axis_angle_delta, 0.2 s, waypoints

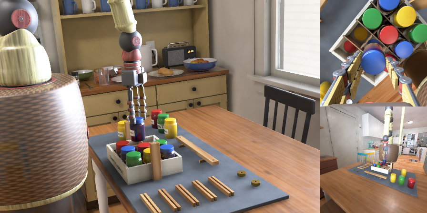R 382 150 196, -1 -1 -100, -56 -83 1, 48. Camera 224 -1235 608, 17 95 -26, 98 -20 -7

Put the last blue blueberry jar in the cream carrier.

position: 0.0 0.0 -2.1; rotation: 0.20 -0.97 0.16 0.5; gripper: 4.5
